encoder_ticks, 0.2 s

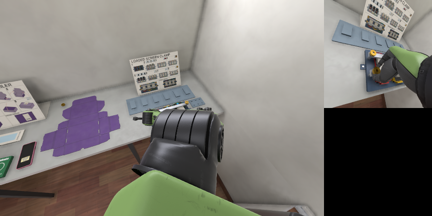R joints -23 40 104 -80 96, 305 -463 73, 0 0 -100, 19 -98 0, 13, tips 15 28 124, 15 67 126, 7 45 63, -10 43 56. Torso joints 855. Base. Head -68 53. Camera 78 -70 803, 23 -56 -79, -93 -37 0
1789,2508,3233,1142,3141,13,15,28,124,15,67,126,7,45,63,-10,43,56,855,0,0,2048,1272,2647

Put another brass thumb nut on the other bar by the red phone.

1789,2508,3234,1141,3141,17,15,25,124,15,70,126,7,45,62,-10,44,56,855,0,0,2048,1273,2647
